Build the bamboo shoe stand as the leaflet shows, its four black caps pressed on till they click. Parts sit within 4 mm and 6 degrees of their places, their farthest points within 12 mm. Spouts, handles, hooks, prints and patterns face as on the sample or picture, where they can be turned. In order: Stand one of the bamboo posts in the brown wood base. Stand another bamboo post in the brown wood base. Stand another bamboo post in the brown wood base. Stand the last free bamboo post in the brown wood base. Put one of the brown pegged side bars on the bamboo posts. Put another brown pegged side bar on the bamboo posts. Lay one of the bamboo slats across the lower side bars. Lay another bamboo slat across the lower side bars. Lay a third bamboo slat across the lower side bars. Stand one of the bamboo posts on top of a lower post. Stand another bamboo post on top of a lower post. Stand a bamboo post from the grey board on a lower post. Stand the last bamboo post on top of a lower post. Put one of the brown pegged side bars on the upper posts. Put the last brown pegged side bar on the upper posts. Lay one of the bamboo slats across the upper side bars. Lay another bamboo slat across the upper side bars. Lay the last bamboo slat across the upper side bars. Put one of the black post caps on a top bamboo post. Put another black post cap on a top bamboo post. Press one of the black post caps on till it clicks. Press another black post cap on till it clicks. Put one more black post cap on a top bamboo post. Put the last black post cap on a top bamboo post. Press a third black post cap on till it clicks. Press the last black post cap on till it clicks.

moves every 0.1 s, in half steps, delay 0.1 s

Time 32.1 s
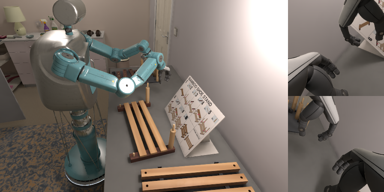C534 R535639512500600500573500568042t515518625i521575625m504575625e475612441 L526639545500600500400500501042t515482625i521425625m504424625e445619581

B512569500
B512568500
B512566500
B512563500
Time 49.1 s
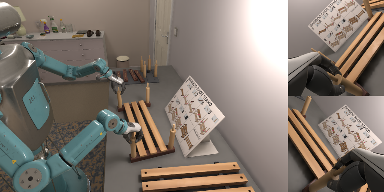C534 R488654387502600503586497551014t515532624i521565627m504556624e415625325 L458654493502600499400501496017t514469624i523436625m505439625e370631520

R498526499t507529488i498472488m501498499 L497530500
R497528500i495471487m500499500 Lt504469487i497520492
R499524502i494470487 L498528499
L498522499
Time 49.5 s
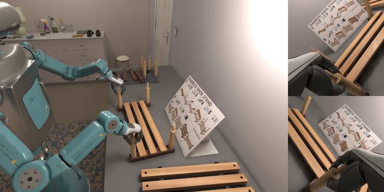C534 R488655387502600503586496551012t515532624i527564626m504555623e415625325 L458655493502600499400502496016t514469624i523436625m505440625e370631519

hold
Rt509529488i499472488m501501501
R498518499t508527489i500473489m501502501 L497520500t505472489i498519493m500508497
R500514497t506525491i502475491m500504502 L497516500t505474490i498518494
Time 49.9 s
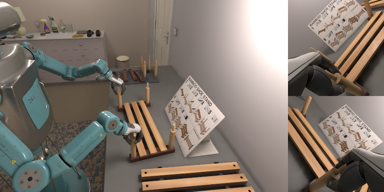C534 R488656387502600502586497551010t518534623i515564626m504554623e415625325 L458655493502600499400502496016t513469624i522436625m505440625e370631519

R500506500t502519493i505479493m500498499 L497514500t504475491i498517494m500507497
R499506502t500518493i502478492 L500510500t504476491
R496504502m500497498 Li498516495
Rt499518494 Lt504477492m500506498
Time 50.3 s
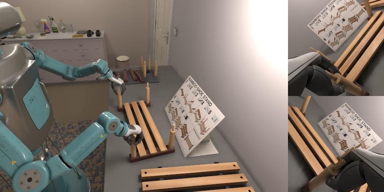C534 R488656385502600502586497551007t518536623i521562626m504554623e415625325 L458655493501600499400501496016t513469624i522436625m504440625e370631520

R497502508500498500500t501515495i499487496m500499500 L497510500
R498500506t501511496i499491497
Rt499492504i500507502m500504503 Lt505478492
R502502501t500495504m500500503
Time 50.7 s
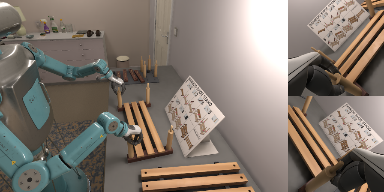C534 R488657386502600502586498551000t515544621i520553624m504553623e415625325 L458655493501600499400501496016t512469624i522436625m503439625e370631520

R506506495t500497503 L498510503
R509508491t501502501m500497501
R510506490t501504499i500498500m500499500 L498510503
R507504493t502512496i500491498m500497498
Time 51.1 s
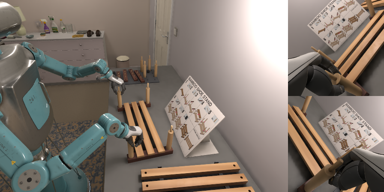C534 R489658384501600502586498551000t515541624i521559625m504553625e415625324 L458655493501600499400501496016t513469624i522436625m503440625e370631520

Rt503519492i499486495m500494496
Rt502519492i499487495m500494497
L500500500500500500500
hold
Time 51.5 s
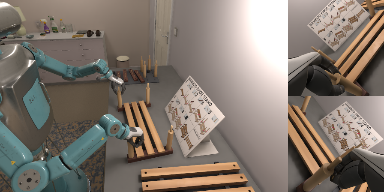C534 R490658384501600502586498551000t515547622i520555624m504551624e415625324 L458655493501600499400501496016t513469624i522436625m503440625e370631520

Rt503515492i500489495
Rm500495497
Rt502514492
Ri500490496m501495498 Lt503480493i499515495
Rt501507495i500494497m500499499 Lt501491498i499507498m501503499
Rt500491500i501506500m499510501 Lt500501500i500499500m500499500
Rt499476502i501518502m499520502 Lt500501500
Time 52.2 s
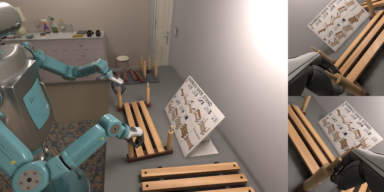C534 R490658384501600502586498551000t515547621i522555624m504550624e415625324 L458655493501600499400501496017t513470624i522435626m504439625e370631520

Rt499473503i501520503m500517502 Lt500501500i500498500m500498500
Rt500479502i500514502m501514501 Lt500502500i500498500m500498500
Rt500491501i499505500 Lt500503500i500496500m500496500
Lt501509500i500491500m500489500
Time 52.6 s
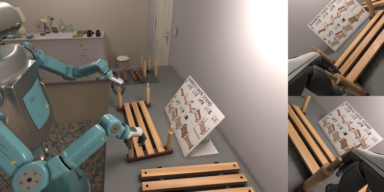C534 R490658384501600502586498551036t514521624i522574626m503570625e415625324 L458655493501600499400501496022t513472624i522433626m504437625e370631520

Ri499499499 Lt502509500i499492500m500488500
Rt501501500 Li499495500
hold
hold
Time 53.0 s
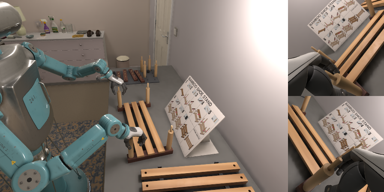C534 R490658384501600502586498551037t515520624i521573625m504572625e415625324 L458655493501600499400501496041t514481624i521425626m503425625e370631520

Lm501500500
Rt500501501i500499500
hold
R500486500
R500468500499500502500
R491454509 L500486500
